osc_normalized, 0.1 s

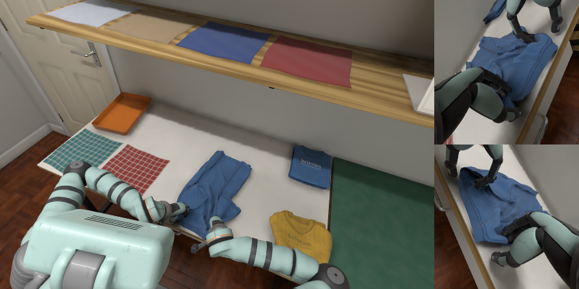R 427 -76 821, 0 0 -100, 91 41 0, 32, tips 13 17 104, 18 62 105, 3 62 105. L 423 64 820, 0 0 -100, -91 41 0, 32, tips 13 -17 104, 18 -62 105, 4 -62 105. Base. Camera 127 -168 1641, 64 22 -74, 38 -92 5

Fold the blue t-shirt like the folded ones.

[0.000, 0.000, 0.007, 0.000, 0.000, 0.000, 0.19, 0.000, 0.000, 0.000, 0.000, 0.000, 0.000, 0.000, 0.000, 0.000, -0.001, -0.005, 0.009, 0.000, 0.000, 0.000, 0.20, 0.000, 0.000, 0.000, 0.000, 0.000, 0.000, 0.000, 0.000, 0.000, 0.000, 0.000, 0.000]
